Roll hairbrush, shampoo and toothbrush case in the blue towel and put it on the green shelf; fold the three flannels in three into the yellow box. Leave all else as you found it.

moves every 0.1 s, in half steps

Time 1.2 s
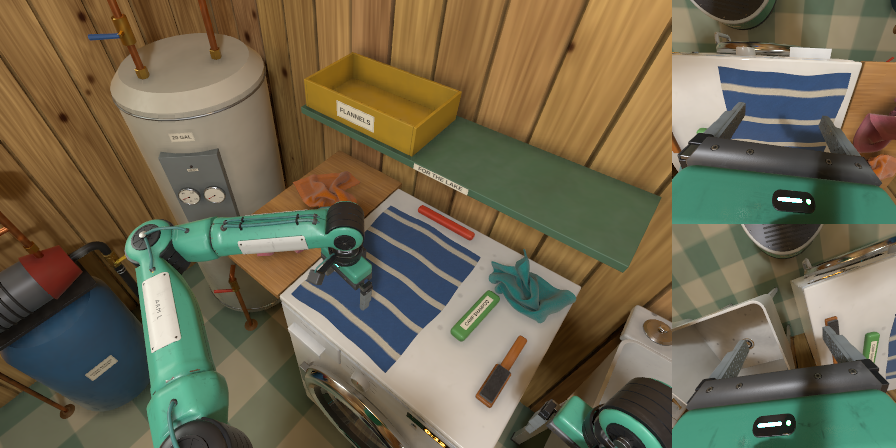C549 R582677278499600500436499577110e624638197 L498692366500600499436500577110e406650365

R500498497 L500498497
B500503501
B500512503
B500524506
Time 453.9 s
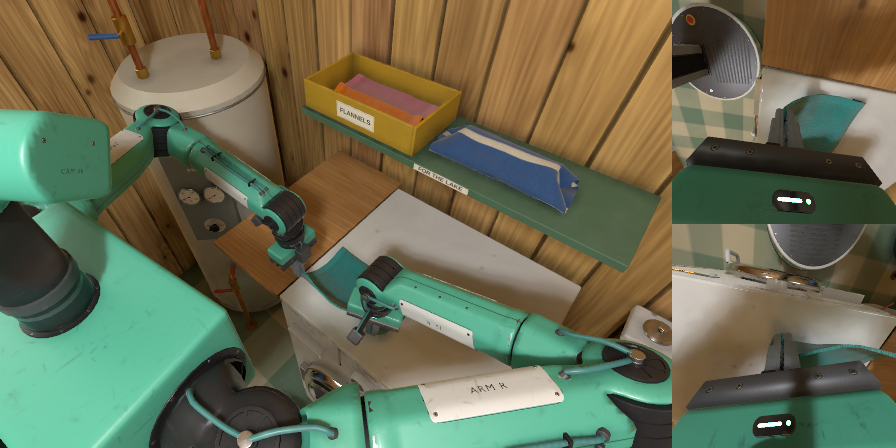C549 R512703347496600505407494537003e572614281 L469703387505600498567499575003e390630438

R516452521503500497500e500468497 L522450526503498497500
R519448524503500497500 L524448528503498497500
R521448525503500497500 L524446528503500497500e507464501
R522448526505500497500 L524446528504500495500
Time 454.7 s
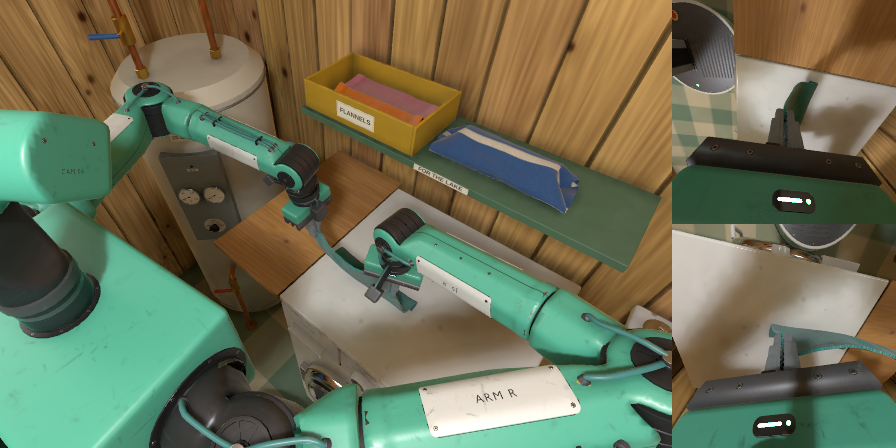C549 R522680359500599511407496537003e572603279 L481680400510599503566491575003e392617439

R524448528504500495500 L522446526504500495500
R524448530504500495500 L523448529
R526450532505500497500e495476506 L526450532504500495500
R529454534505500497500 L529454534507500495500
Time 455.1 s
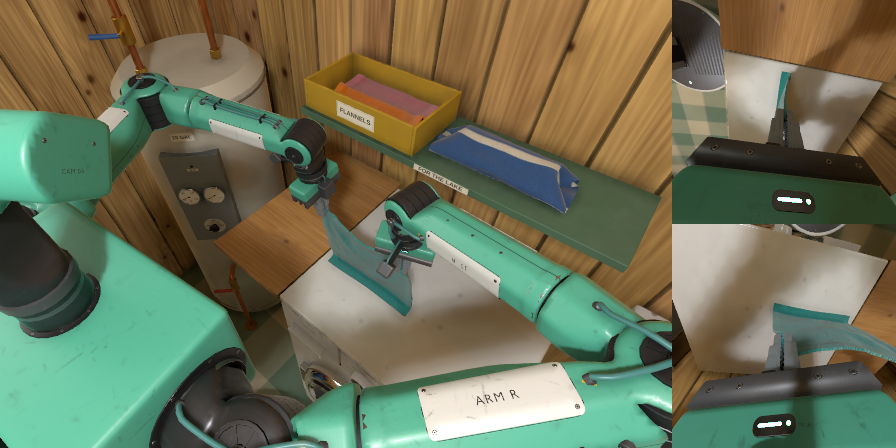C549 R529669366503599514407498537003e571598279 L487669407513599506565487575003e393611438

R530456536505500494500 L530454536507500495500e512472495
R532458537506500492500 L533458535505500494500
R534460541508500494500 L533460538506498492500
R535464542508500494500 L534464541508500494500
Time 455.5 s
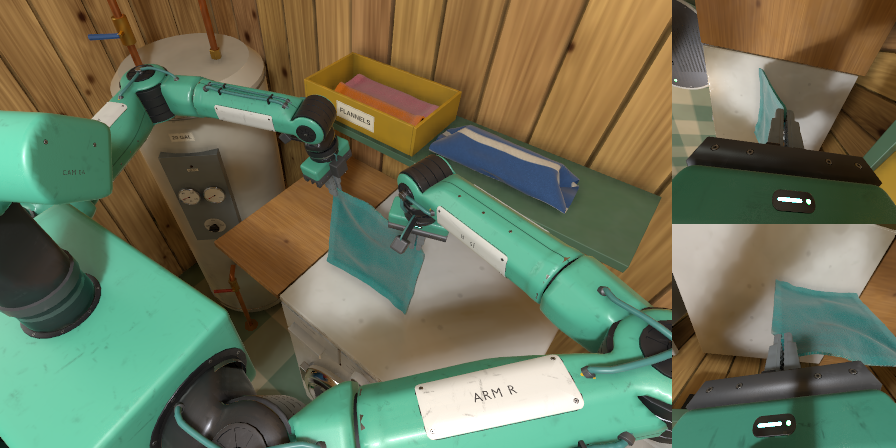C549 R536661375507598519407500537003e570595281 L495661415517598510564481574003e396606437

R537468543506498492500 L537468543508500494500
R538478545506498492500e495490525 L538478545508500494500
R541488547508500494500e495494525 L540488546509500492500
R541498547509500492500e497502526 L541498547509500492500
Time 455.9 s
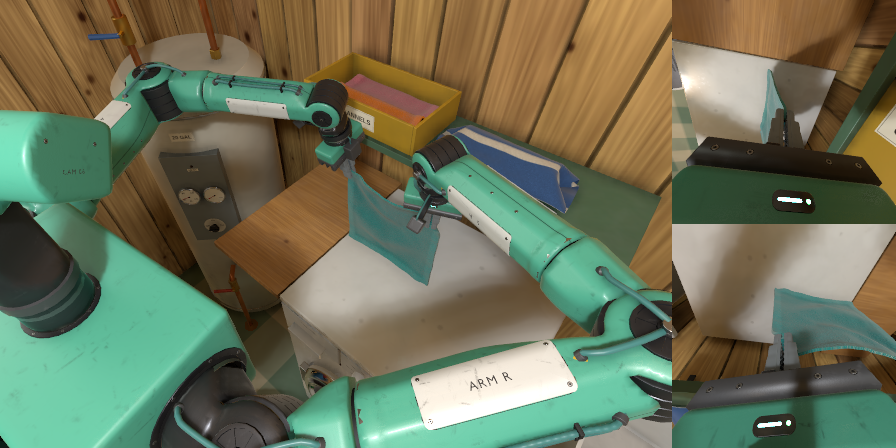C549 R544657384511597523407502537003e569593285 L502657425520597515564475573003e400605436

R538502545509500492500e497506529 L540502546506500492500
R530504536 L530504536505498494500
R518504523504500495500 L518504523504498495500
R505502509 L507502511
